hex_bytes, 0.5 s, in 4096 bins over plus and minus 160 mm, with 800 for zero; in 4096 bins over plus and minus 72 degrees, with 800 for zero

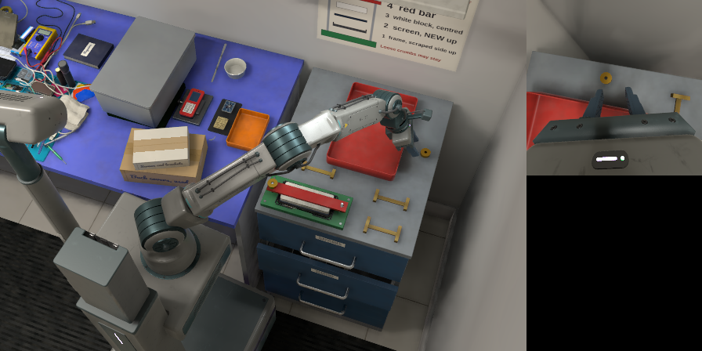R 376 1613 1043, 48 88 -3, -8 1 -100, 40. Base. Camera 1689, -3 86 51, 100 4 0

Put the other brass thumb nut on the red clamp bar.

8687B293083881F78EA3D800800800
